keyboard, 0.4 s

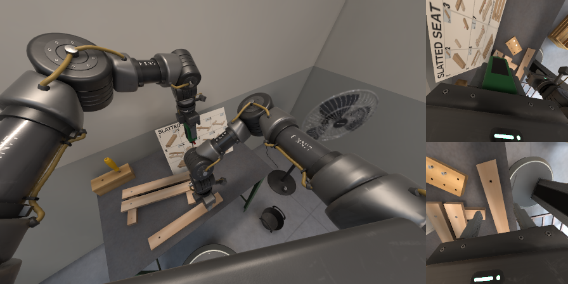R -38 663 233, 0 100 0, 56 0 -83, 67. L -98 443 455, 1 100 0, 57 -1 -82, 42. Base. Camera 770, 0 75 67, 100 0 0

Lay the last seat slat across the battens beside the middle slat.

R> f6 w2 L> d1 r4 w4 x10
